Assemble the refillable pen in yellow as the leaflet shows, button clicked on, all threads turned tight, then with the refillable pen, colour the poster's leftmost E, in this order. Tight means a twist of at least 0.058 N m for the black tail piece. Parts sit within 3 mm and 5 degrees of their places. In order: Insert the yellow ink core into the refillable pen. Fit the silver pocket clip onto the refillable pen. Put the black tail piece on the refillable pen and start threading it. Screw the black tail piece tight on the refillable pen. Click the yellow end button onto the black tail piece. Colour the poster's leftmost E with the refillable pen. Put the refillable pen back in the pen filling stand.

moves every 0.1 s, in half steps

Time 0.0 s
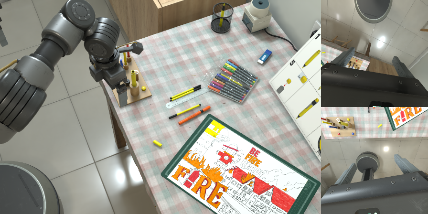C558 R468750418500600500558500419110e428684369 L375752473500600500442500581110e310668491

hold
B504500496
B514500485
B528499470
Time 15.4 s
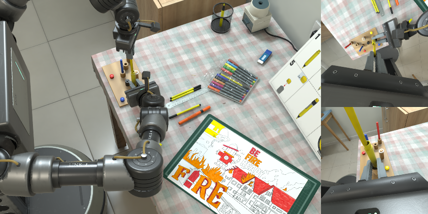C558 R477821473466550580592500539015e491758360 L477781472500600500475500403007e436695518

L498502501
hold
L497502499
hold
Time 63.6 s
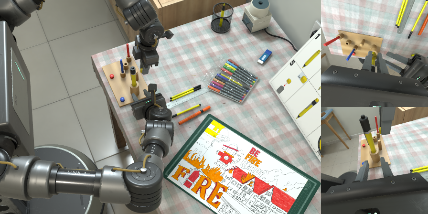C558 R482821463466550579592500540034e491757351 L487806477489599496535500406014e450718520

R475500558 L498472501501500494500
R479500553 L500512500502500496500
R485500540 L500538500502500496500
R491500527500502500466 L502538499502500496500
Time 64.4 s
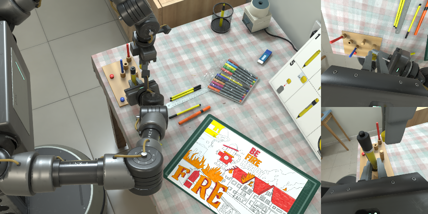C558 R477821475466550579592500539015e491759362 L486801477494600498535500406014e448714521

L464444484498500508500e473446491
L454454479495500515500e479460492
L461476482493500516500e491484496
L475500490496500512500
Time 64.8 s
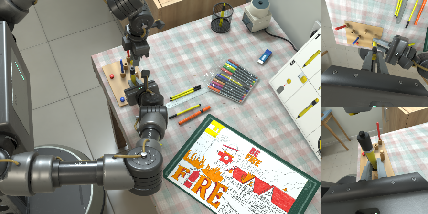C558 R476821475466550580592500539015e491759362 L478792474487599495535500406014e444707520

L490508495
L496506498
hold
hold
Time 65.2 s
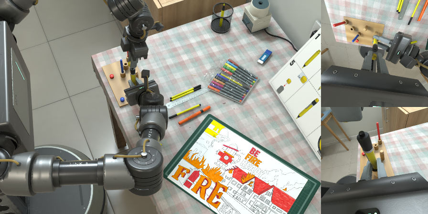C558 R477821475466550579592500539015e491759362 L477793473484599494535500406014e444708520

hold
hold
L504510502
L508518502
L508520502
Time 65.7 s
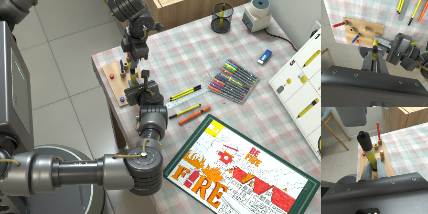C558 R476821475466550579592500539015e491759362 L478795473484599494535500406014e445709520

L506514501
L503510501
L500508500
L500508500
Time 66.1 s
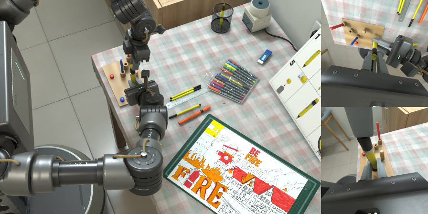C558 R477821475466550579592500539015e491759362 L479797473484599494535500406014e446710519

L500508500
hold
L500502500
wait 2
L500506500
L500510500
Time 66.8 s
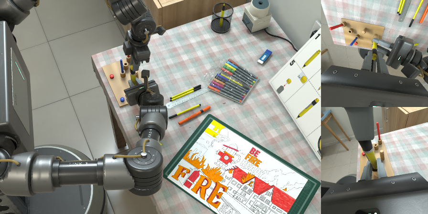C558 R477821475466550580592500539015e491759362 L479798473484599494535500406014e446711520

L500512500
L501514502
hold
L501512502
L501506502
L501498502
L501496502
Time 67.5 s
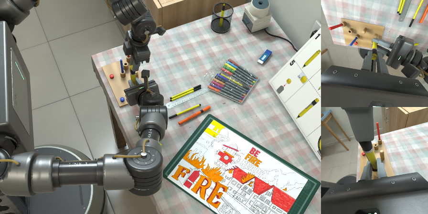C558 R477821475466550579592500539015e491759362 L479798473484598494535500406014e446711520

L500492500
hold
hold
hold
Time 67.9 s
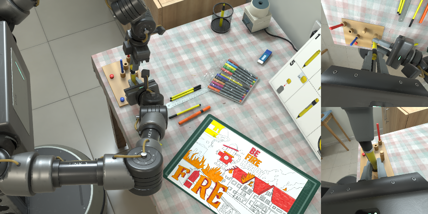C558 R477821475466550580592500539015e491759362 L479798473484599494535500406014e446711520

hold
L501500502
L500502500500500500511
hold
hold
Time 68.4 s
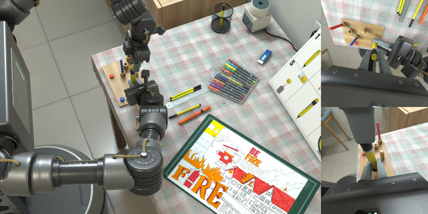C558 R476821475466550579592500539015e491759362 L479798473484599494535500406025e446711520

hold
L498496501
L498474501
R500494500 L500448500
R500472500e502474499 L500432500
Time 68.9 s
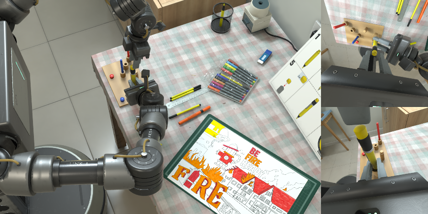C558 R477820475466550579592500539015e491759362 L479791474484599494535500406025e445708519

R500448500 L499428498e470446481
R500432500 L497426499e465438474
R501426497 L500424500e465442474
R505438492 L499426498e471452476
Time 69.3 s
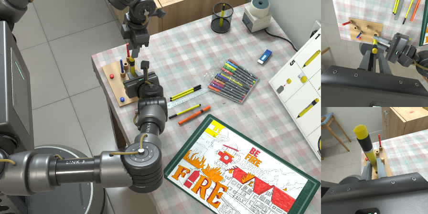C558 R477807474466550580592500539015e491750360 L479777473484599494535500406025e438697515

R517454485500502500500 L500428500e472458473
R540470466500506500500 L502432499497502499500e468456471
R560482444500508500500 L507442496496504498503e470460471
R575492428500510500500 L524468483493510493500e489480479
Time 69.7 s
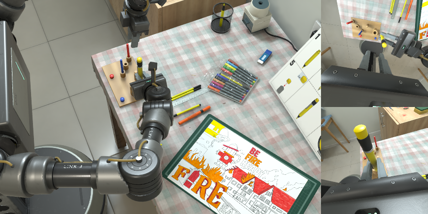C558 R485802467469550581593500535015e490745353 L480764473485599493533498406029e432689510

R580500425500510500500 L545502470488518488507
R583508425500510500500 L569536460483528480500
R583512425498510501500 L585556452479534473504
R581514426498510501500 L590568447477536470500
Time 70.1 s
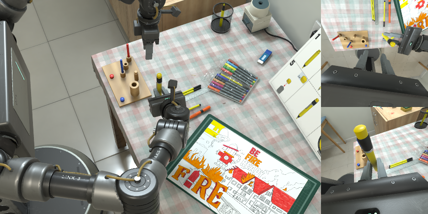C558 R502803451475551583596500529015e489746341 L494771465497598483513483402036e437693509

R580514425500512500500 L587570444477538467504
R580518425500512500500e491508463 L584574446479538466500
R580522425500510500500 L585574447480536463504
R580524427500510500500 L583576449481536462500
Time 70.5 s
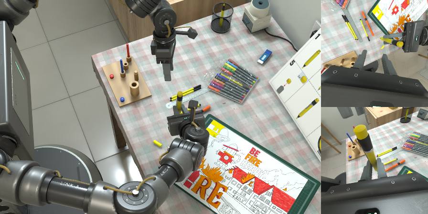C558 R518807436481551584598500522015e487748333 L511786454512594468482471406044e447706511

R576530429500510500500 L582576450483536461505
R571534435502510499500 L582578450486534459500
R560538444502510499500 L582580450487532456500
R537538465 L580582451487532456500
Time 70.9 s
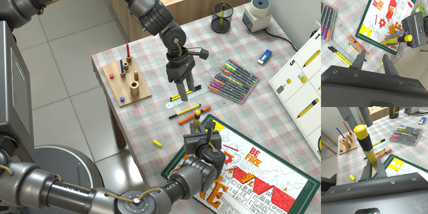C558 R531814424487550586599500515015e486753330 L527801444528585456453472416049e455721510

R518532484500504500500 L578582452489532455500
R505520497 L576584455490530454500
R500510500 L571584456492528453500
L566584459494526452500
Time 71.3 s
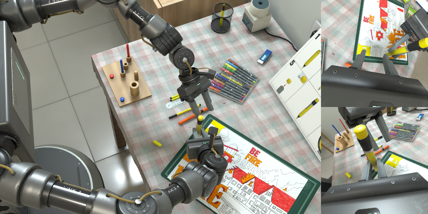C558 R533818423488550586599500514015e486757330 L542818435541572444430485430049e461741505

L558582464496524455500
L537570477496516467500
L519554488496510479500
L507530496497504488500
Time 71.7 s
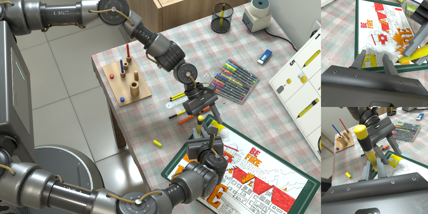C558 R533818423488550586599500514015e486757330 L548830431548562438421499439049e463758500

L502514499
hold
hold
hold
R497516499 L497510499
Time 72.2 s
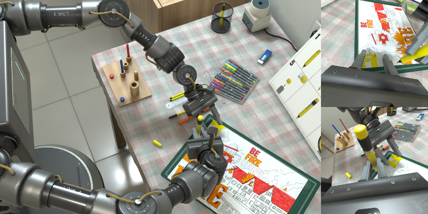C558 R533818423488550586599500514015e486757330 L549831431549561438421500438049e463761500

R497530499 L497522499
R497530499 L497528499
R500518500 L499522498e497526502
L497516499
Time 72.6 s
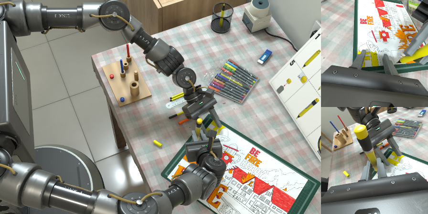C558 R532823423487550586599500514015e487760331 L548836431549561438421500439049e463764500

R498502501 L498510501
L500506500
L500506500
hold
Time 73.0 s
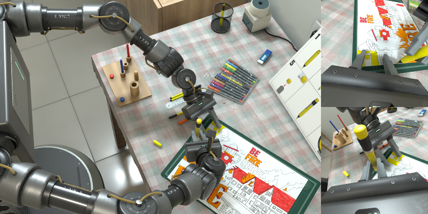C558 R532823423488550586599500514015e487760331 L548837431549561438421500438049e463766500

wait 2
R504502500
R515502493
R524500485
R531500478
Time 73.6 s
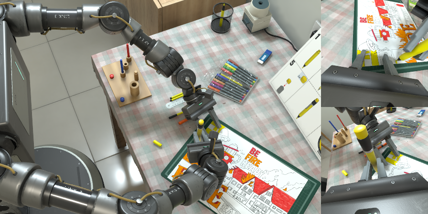C558 R535823422488550586599500514015e487761332 L548837431549561437421500438049e463766500

R533502477
R534502479
R531502481
R518500484
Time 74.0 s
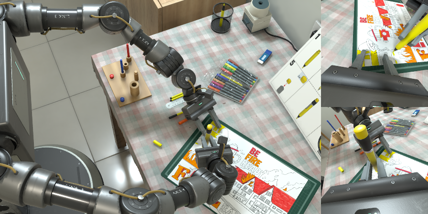C558 R541823418487550586599500515015e488762335 L548837431549561437421500438049e463766500

R503500489
R485502502
R474502516
R467502523
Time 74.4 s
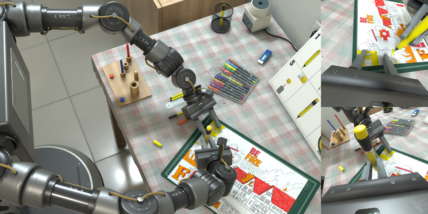C558 R539823417488550586599500514015e487762333 L548837431549561437421500438049e463766500

R467502523e498488489
R467502523
R470500521
R477502512
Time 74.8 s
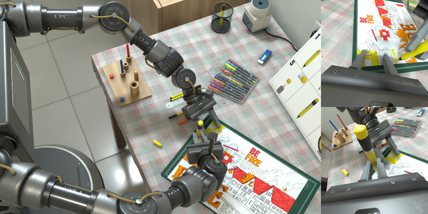C558 R533823422488550586599500514015e486760331 L548837431549561437421500438049e463766500

R490502499
R509500488
R523500481
R531502478
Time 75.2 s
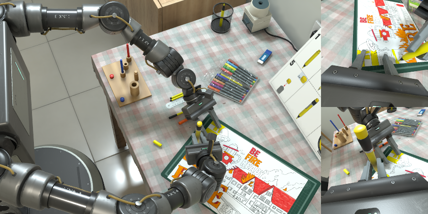C558 R533823420488550586599500514015e486760330 L548837431549561437421500438049e463766500

R534502479
R536500478
R534500479
R518502484
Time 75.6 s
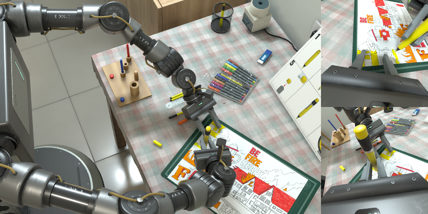C558 R540823416487550586599500514015e487761333 L548837431549561437421500438049e463766500

R502502492
R485502502
R475502513
R469502522
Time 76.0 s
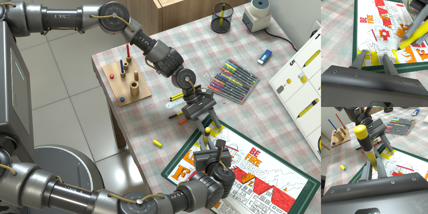C558 R538823416488550586599500514015e487761331 L548837431549561437421500438049e463766500

R467502523
R465500524
R469500522
R480502513
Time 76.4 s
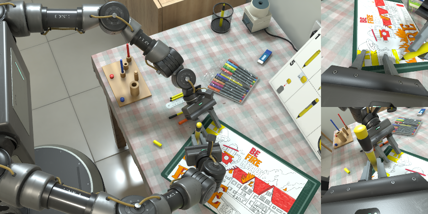C558 R531823420488550586599500514015e486760328 L548837431549561437421500438049e463766500

R487502498
R487500482
R481500474
R490502476
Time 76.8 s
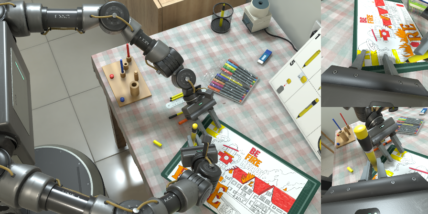C558 R528823418488550586599500514015e484759324 L548837431549561437421500438049e463766500

R503502489
R516502511
R521500527
R517500524
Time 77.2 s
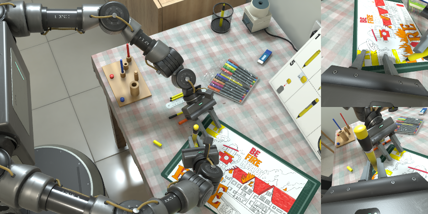C558 R530823419487550586599500515015e485759327 L548837431549561437421500438049e463766500

hold
hold
hold
R503502498
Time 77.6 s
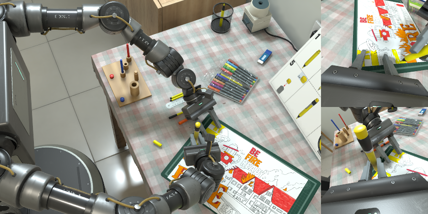C558 R531823420488550586599500514015e486760328 L548837431549561437421500438049e463766500

R504502495
R494502483e497492488
R482502471
R486502473
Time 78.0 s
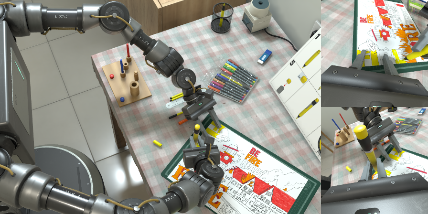C558 R530823417488550586599500514015e485759325 L548837431549561437421500438049e463766500

R500502488
R515502512
R523502526
R518502522
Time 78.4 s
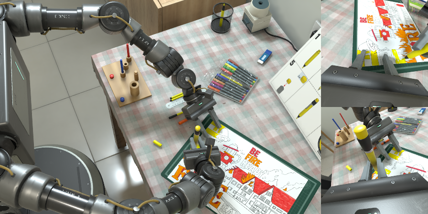C558 R531823418487550586599500515015e485759327 L548837431549561437421500438049e463766500

R511502507
R510502494
R514502489
R511502491
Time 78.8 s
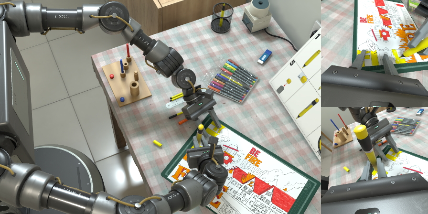C558 R534823418487550586599500514015e486760329 L548837431549561437421500438049e463766500

R503502493
R492502486
R485502479
R488502481
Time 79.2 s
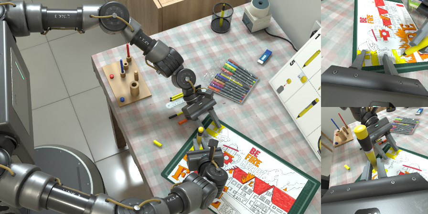C558 R533823415488550586599500514015e485759326 L548837431549561437421500438049e463766500

R497502492
R514502510
R524502523
R510502508
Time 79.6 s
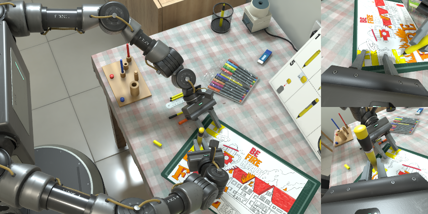C558 R534823416487550586599500514015e486760328 L548837431549561438421500438049e463766500

R491502485
R489502474
R499502487
R512502512
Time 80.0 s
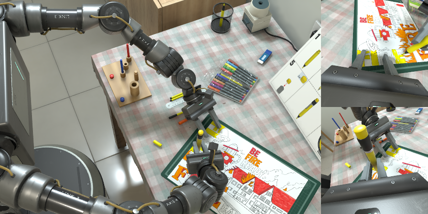C558 R533823413488550586599500514015e485760325 L548837431549561438421500438049e463766500

R519502526
R515502521
R511502510
R511502495
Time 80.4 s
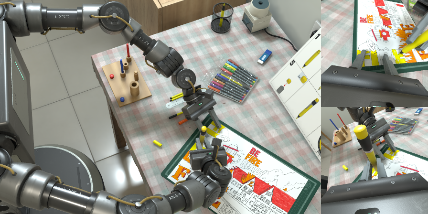C558 R536823416487550586599500514015e486760329 L548837431549561437421500438049e463766500

R515502491
R513502490
R503502493
R492502486
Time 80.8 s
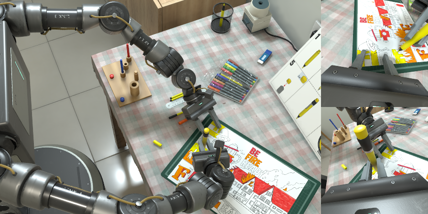C558 R537823415487550586599500514015e486761330 L548837431549561437421500438049e463766500

R485502479
R490502480
R503502489
R515502509
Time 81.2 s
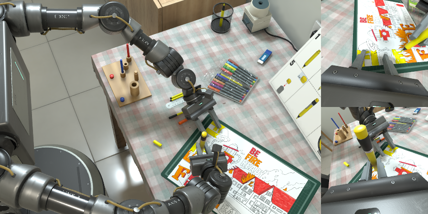C558 R536823411488550586599500514015e485760326 L548837431549561438421500438049e463766500

R522502524
R521502522
R513502506
R497502483
